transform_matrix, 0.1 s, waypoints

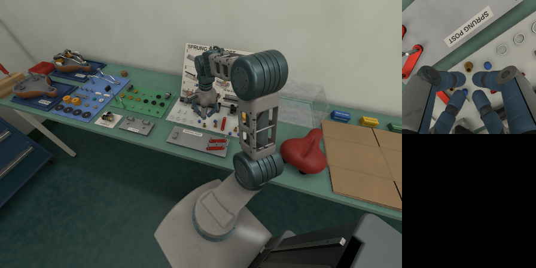R 425 -270 884, 0 0 -100, 67 -74 0, 21, tips 0 -20 157, 20 0 157, 0 20 158, -20 0 157. Camera -3 115 1465, 47 -39 -79, -64 -77 0
matrix: 0.740 0.673 0.001 0.425 0.673 -0.740 0.000 -0.270 0.001 0.001 -1.000 0.884; gripper: 0.021; thumb: 0.000 -0.020 0.157; index: 0.020 0.000 0.157; middle: 0.000 0.020 0.158; ring: -0.020 0.000 0.157

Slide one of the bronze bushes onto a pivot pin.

matrix: 0.746 0.666 0.002 0.426 0.666 -0.746 -0.001 -0.270 0.001 0.002 -1.000 0.864; index: 0.019 0.000 0.158
